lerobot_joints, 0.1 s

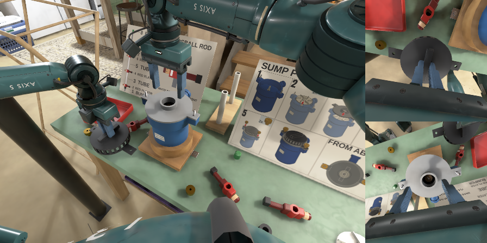R joints 103 -16 -95 48 -75 93 -95, 487 132 251, 0 0 -100, 36 93 0, 70. L joints 87 66 -98 108 -94 81 22, 425 319 104, -1 0 -100, -34 -94 0, 13. Torso joints 399. Base. Head 11 46. Camera 109 16 528, 68 14 -72, 20 -98 0
{"right_j1.pos": 103.5, "right_j2.pos": -15.6, "right_j3.pos": -95.0, "right_j4.pos": 47.9, "right_j5.pos": -74.5, "right_j6.pos": 92.6, "right_j7.pos": -95.4, "right_grip.pos": 64, "left_j1.pos": 87.1, "left_j2.pos": 65.6, "left_j3.pos": -98.0, "left_j4.pos": 107.6, "left_j5.pos": -94.1, "left_j6.pos": 80.7, "left_j7.pos": 22.3, "left_grip.pos": 12, "t1.pos": 399.1, "forward.pos": 0.0, "left.pos": 0.0, "turn_left.pos": 0.0, "pan.pos": 11.4, "tilt.pos": 45.7}

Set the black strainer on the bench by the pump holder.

{"right_j1.pos": 103.1, "right_j2.pos": -17.6, "right_j3.pos": -95.2, "right_j4.pos": 43.5, "right_j5.pos": -75.2, "right_j6.pos": 92.6, "right_j7.pos": -98.7, "right_grip.pos": 64, "left_j1.pos": 83.2, "left_j2.pos": 64.4, "left_j3.pos": -100.2, "left_j4.pos": 105.9, "left_j5.pos": -97.3, "left_j6.pos": 75.5, "left_j7.pos": 22.5, "left_grip.pos": 0, "t1.pos": 399.1, "forward.pos": 0.0, "left.pos": 0.1, "turn_left.pos": 0.0, "pan.pos": 11.4, "tilt.pos": 45.7}
